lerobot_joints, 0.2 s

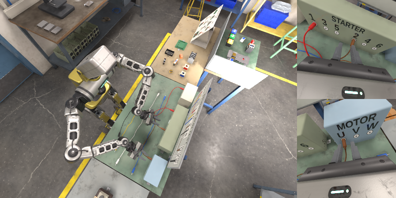R joints 97 55 -118 106 24 -48 -90, 593 -272 84, 83 -4 -56, -5 -100 0, 26. L joints 95 4 -111 89 40 -83 -69, 566 -7 102, 81 18 -56, 22 -98 0, 26. Torso joints 405. Base. Camera 589 -338 1154, -16 40 -90, 89 46 5
{"right_j1.pos": 96.8, "right_j2.pos": 55.0, "right_j3.pos": -117.5, "right_j4.pos": 105.7, "right_j5.pos": 24.4, "right_j6.pos": -47.6, "right_j7.pos": -89.8, "right_grip.pos": 24, "left_j1.pos": 95.1, "left_j2.pos": 3.8, "left_j3.pos": -111.0, "left_j4.pos": 89.3, "left_j5.pos": 39.6, "left_j6.pos": -83.3, "left_j7.pos": -69.5, "left_grip.pos": 24, "t1.pos": 404.9, "forward.pos": 0.0, "left.pos": 0.0, "turn_left.pos": 0.0}

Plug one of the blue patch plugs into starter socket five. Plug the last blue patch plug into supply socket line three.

{"right_j1.pos": 96.6, "right_j2.pos": 54.1, "right_j3.pos": -116.1, "right_j4.pos": 108.4, "right_j5.pos": 25.1, "right_j6.pos": -58.3, "right_j7.pos": -84.6, "right_grip.pos": 24, "left_j1.pos": 95.2, "left_j2.pos": 3.9, "left_j3.pos": -109.6, "left_j4.pos": 90.6, "left_j5.pos": 42.7, "left_j6.pos": -92.4, "left_j7.pos": -64.6, "left_grip.pos": 24, "t1.pos": 404.9, "forward.pos": 0.0, "left.pos": 0.0, "turn_left.pos": 0.0}
